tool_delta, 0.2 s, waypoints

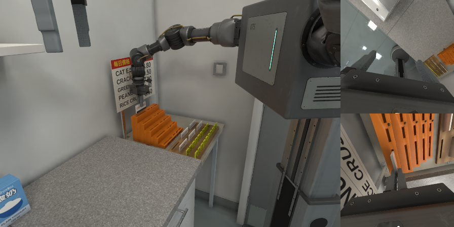R -189 408 1134, 0 100 -1, 89 0 -46, 5. L -169 13 359, 0 100 0, -3 0 100, 110. Base. Camera 1435, -1 38 92, 100 2 0

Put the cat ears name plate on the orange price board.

R501497513501500500495 L500500500 B500500500
